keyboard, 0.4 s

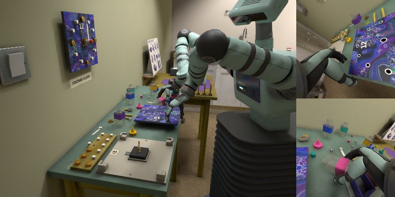R 77 403 1087, -33 93 -18, -48 0 88, 62, tips 13 2 105, 18 77 105, 3 77 105. L 114 379 797, -1 100 0, 85 1 52, 62, tips 13 -2 105, 18 -77 106, 3 -76 105. Base. Camera 430, 0 34 94, 100 1 0

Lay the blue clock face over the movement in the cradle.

R> a1 s1 L> a1 s1
